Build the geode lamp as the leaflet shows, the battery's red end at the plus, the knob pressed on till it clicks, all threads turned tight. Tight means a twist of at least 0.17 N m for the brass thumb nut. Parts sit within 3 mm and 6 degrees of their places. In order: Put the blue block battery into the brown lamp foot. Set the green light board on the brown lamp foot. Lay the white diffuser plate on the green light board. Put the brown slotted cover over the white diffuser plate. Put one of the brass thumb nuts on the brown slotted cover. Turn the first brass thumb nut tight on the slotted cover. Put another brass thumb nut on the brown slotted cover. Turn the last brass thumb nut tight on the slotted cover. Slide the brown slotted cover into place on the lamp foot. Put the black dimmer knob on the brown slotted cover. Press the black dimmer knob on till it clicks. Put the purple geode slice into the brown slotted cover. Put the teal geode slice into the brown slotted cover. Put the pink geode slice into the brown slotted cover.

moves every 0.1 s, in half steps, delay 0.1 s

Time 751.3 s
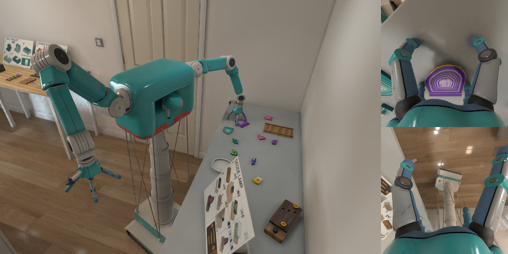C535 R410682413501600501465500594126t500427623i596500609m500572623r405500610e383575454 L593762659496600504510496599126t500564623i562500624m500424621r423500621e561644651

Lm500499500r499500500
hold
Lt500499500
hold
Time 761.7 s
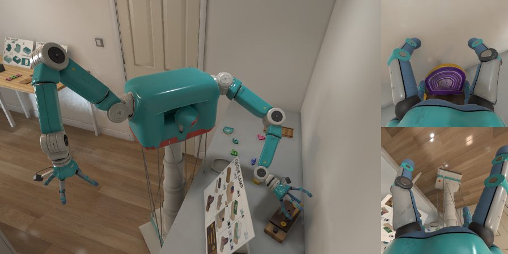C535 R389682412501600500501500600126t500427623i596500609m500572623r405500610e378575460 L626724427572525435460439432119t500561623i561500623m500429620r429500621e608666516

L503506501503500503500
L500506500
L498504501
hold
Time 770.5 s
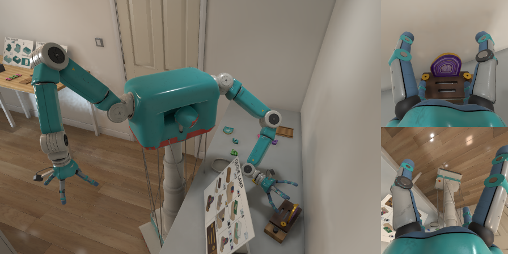C535 R389682412501600500501500600126t500427623i596500609m500572623r405500610e378575460 L615728443570513430456430443126t500574622i573500622m500427622r424500621e609673527

L507482572525520527500t500498502r503500502
L514488570526524524500t500499500i498500501r501500500
L516490569528526521500t500494502i490500503m500509503r508500503
L519494572529530519500t500498500i499500500m500501500r501500500
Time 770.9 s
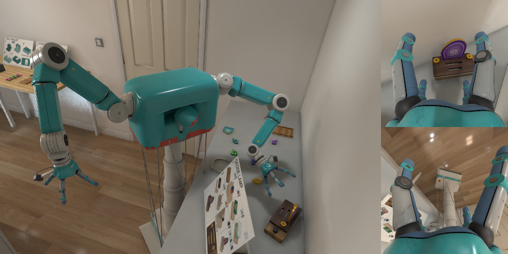C535 R389682412501600500501500600126t500427623i596500609m500572623r405500610e378575460 L615725460554538425460434437126t500573623i571500623m500429623r427500623e619656543

L521496576527532515500t500494502i492500502m500508502r508500503
L521500582526536511500t500501499i504500498m500496498r499500499
L521506586527538509500
L520510589529542504500
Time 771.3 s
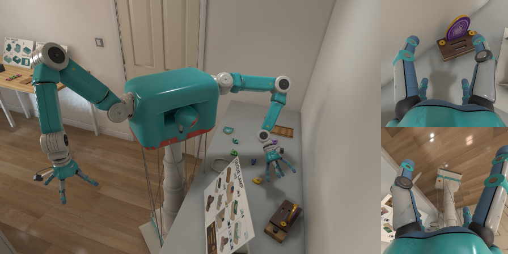C535 R389682412501600500501500600126t500427623i596500609m500572623r405500610e378575460 L619725476531559425451442434120t500569624i566500625m500435625r432500625e622638560

L516512590530544499500i503500499
L512514592529544497500
L507514590529546497500m500499500
L501514590530548495500
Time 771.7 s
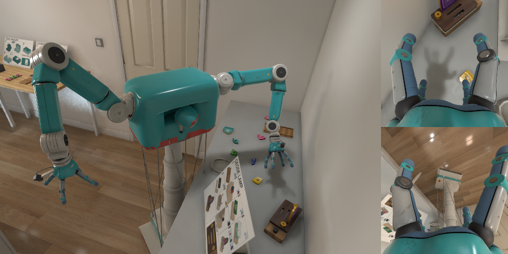C535 R389682412501600500501500600126t500427623i596500609m500572623r405500610e378575460 L622729496508575434431456442126t500571623i571500623m500430623r429500623e618629573

L494512588530548495500
L486510587529546493500
L480508587529546491500
L472506584529546491500
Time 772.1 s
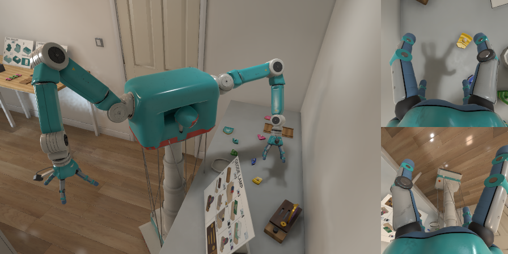C535 R389682412501600500501500600126t500427623i596500609m500572623r405500610e378575460 L620732516492588453412471462126t500571623i571500623m500429623r429500623e615624581

L466510584531546492500
L466522573529538491500
L471538558523530493500
L480544538514520497500
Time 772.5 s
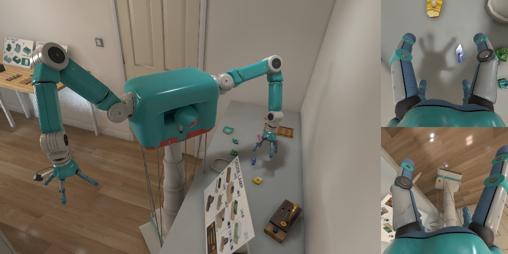C535 R389682412501600500501500600126t500427623i596500609m500572623r405500610e378575460 L614736535487596477402484488126t500571623i571500623m500429623r429500623e613621583

L489540517506510498500
L496526506502502499500
hold
hold
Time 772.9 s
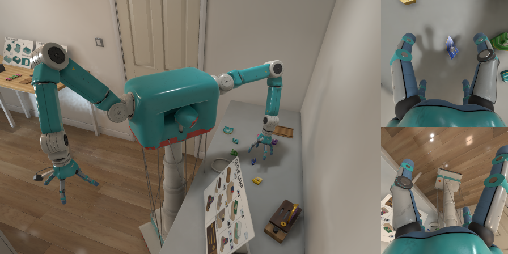C535 R389682412501600500501500600126t500427623i596500609m500572623r405500610e378575460 L611744540487598485401486497126t500571623i571500623m500429623r429500623e615626580

hold
hold
B499500502
B492500511
B482500527
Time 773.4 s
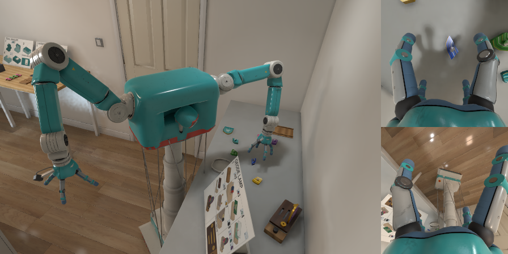C535 R389682412501600500501500600126t500427623i596500609m500572623r405500610e378575461 L611744540487598485401486496126t500571623i571500623m500429623r429500623e615627581

R497496508 B473499544
L495496510 B465500556
R499498503 B459501565
L500498500 B456501576
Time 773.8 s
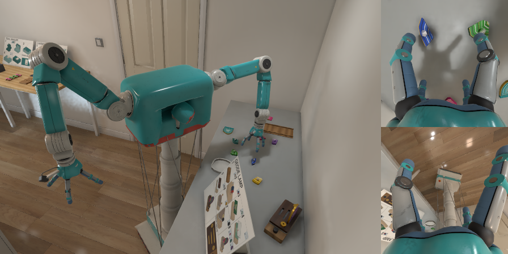C535 R393682413501600500491500600126t500427623i596500609m500572623r405500610e378575460 L601744562488598484402486487126t500571623i571500623m500429623r429500623e602627602

B457501581
R500498500 B460501578
B466502572
R502498498 B475502561
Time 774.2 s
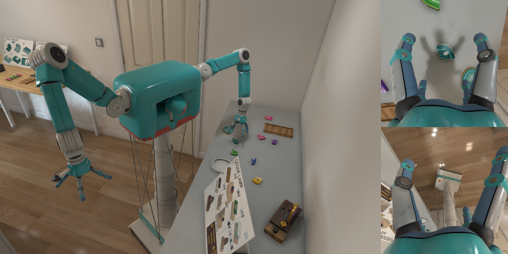C535 R401682415501600501475500597126t500427623i596500609m500572623r405500610e378575459 L582744597491598482405486471126t500571623i571500623m500429623r429500623e576626636

B485502545
R502498498
L502498494
R498500498 L502498494
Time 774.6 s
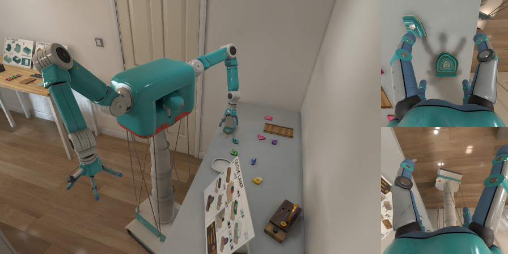C535 R411681415501600501465500594126t500427623i596500609m500572623r405500610e384575456 L572744615493598481409486461126t500571623i571500623m500429623r429500623e561626654

R496498502
hold
hold
hold
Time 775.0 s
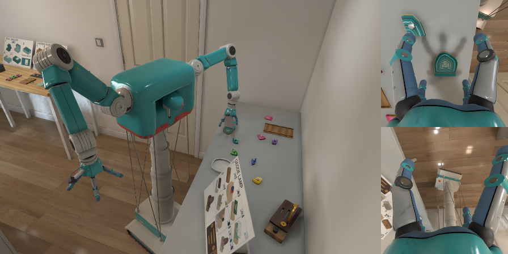C535 R411682415501600501464500593126t500427623i596500609m500572623r405500610e384575456 L571744615493598481409486460126t500571623i571500623m500429623r429500623e561627654

hold
hold
hold
L496508496
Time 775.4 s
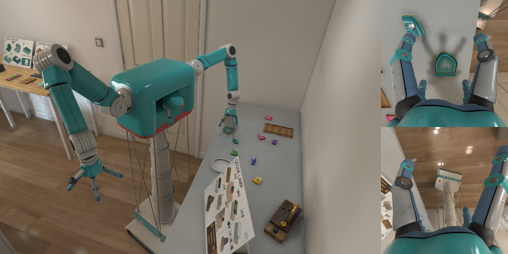C535 R412682415501600501464500593126t500427623i596500609m500572623r405500610e384575455 L571744615493598481409486460126t500571623i571500623m500429623r429500623e561627654

L492520488
L492536488
L494544490
L496544494
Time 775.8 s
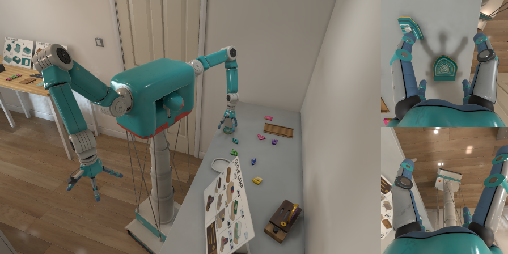C535 R412682415501600501464500593126t500427623i596500609m500572623r405500610e384575455 L570749613493598481409486460126t500571623i571500623m500429623r429500623e563631653

L498538498
L498530500
L500520500
hold
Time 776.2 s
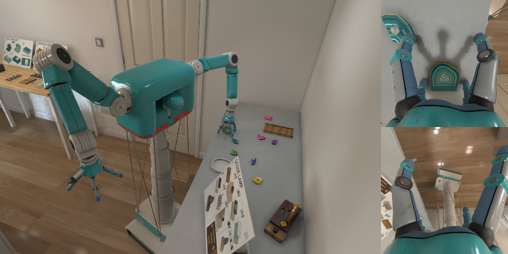C535 R412682415501600501464500593126t500427623i596500609m500572623r405500610e384575455 L570758612493598481409486460126t500571623i571500623m500429623r429500623e565639650

hold
hold
hold
hold
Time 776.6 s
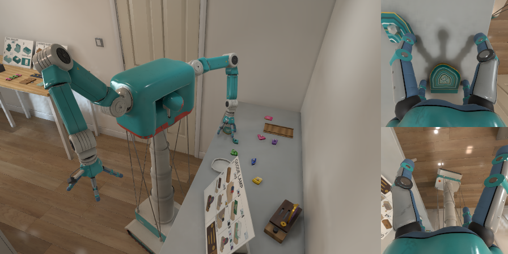C535 R412682415501600501464500593126t500427623i596500609m500572623r405500610e384575455 L570759612493598481409486460126t500571623i571500623m500429623r429500623e565640650

Lt500491500i491500500m500509500r509500500
Lt500487500i488500500m500512500r513500500
Lt500489500i489500500m500512500r513500500
L498500500t500492500i489500500m500512500r512500500
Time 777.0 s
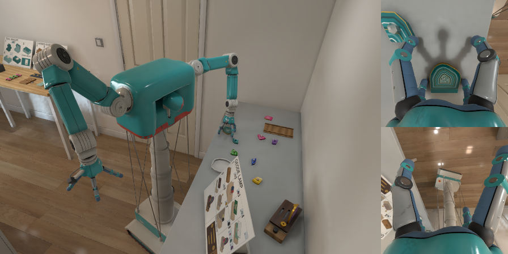C535 R412682415501600501464500593126t500427623i596500609m500572623r405500610e384575455 L570759612493598481409486460114t500563623i563500624m500436623r436500623e565639650

Lt500495500i489500500m500507500r502500500
Lt500495500i489500500m500499500r499500500
Lt500495500i496500500
Lt500494500i496500500
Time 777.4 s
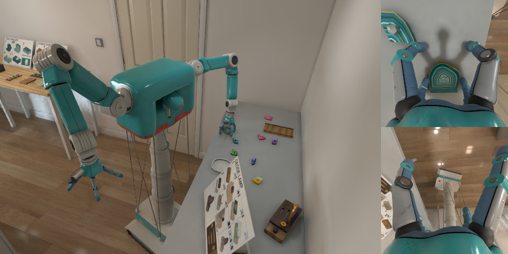C535 R412682415501600501464500593126t500427623i596500609m500572623r405500610e384575455 L570759612493598481409486460100t500554623i550500623m500441623r441500623e565640650

Lt500493500i497500500
Lt500503500i496500500m500506501r506500501
Lt500501500i490500499m500513501r513500501
Lt500495500i484500498m500521501r521500501
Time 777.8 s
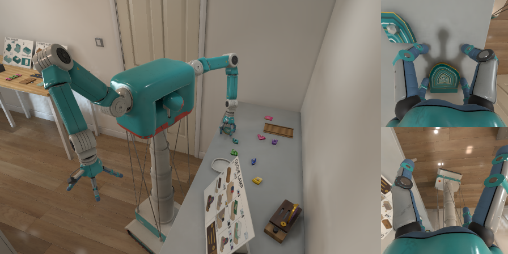C535 R412682415501600501464500593126t500427623i596500609m500572623r405500610e384575455 L570759612493598481409486460095t500549623i546500623m500440623r440500623e565640650

Lt500491500i484500497m500523500r522500500
hold
Li495500499r521500500
Li499500500
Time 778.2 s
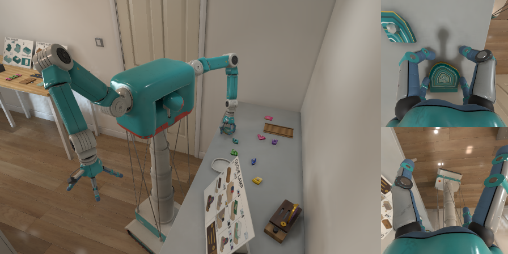C535 R412682415501600501464500593126t500427623i596500609m500572623r405500610e384575455 L570759613493598481409486460087t500543623i530500621m500442623r443500623e565640650

Lt500504500i517500503m500513500r512500500
Lt500503500m500515500r514500500
Lm500518499r517500499
Lm500520499r519500499
